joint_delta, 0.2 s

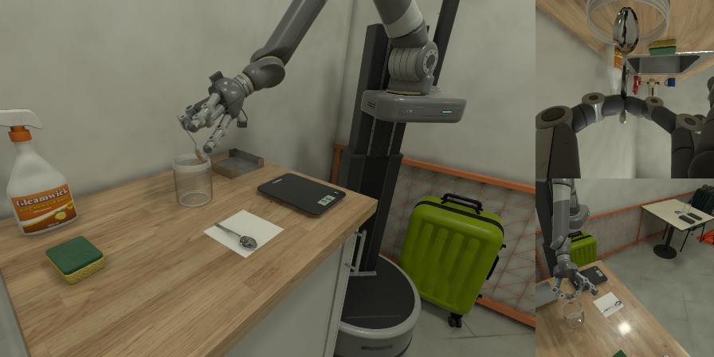R joints 65 38 -9 109 -17 -36 -58, 331 -701 208, 43 -76 -49, 87 49 1, 0, tips 0 -13 158, 30 111 167, 0 9 160, -30 110 168. Torso joints 898. Camera 1021 -540 382, -91 7 -41, 6 100 3

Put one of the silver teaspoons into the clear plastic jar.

R488578487511638329477501t500503498i500500500m500495498r500501499
